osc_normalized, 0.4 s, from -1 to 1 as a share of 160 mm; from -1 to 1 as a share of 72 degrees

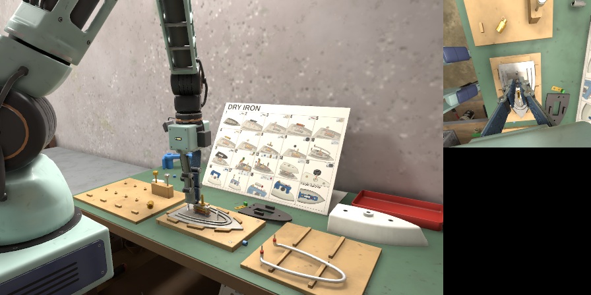R 416 45 910, 0 0 -100, 98 20 0, 12. Base. Camera -108 -480 1204, 75 62 -23, 63 -78 -2

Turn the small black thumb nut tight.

[0.034, -0.011, -0.001, 0.002, 0.002, -0.552, 0.91, 0.000, 0.000, 0.000]
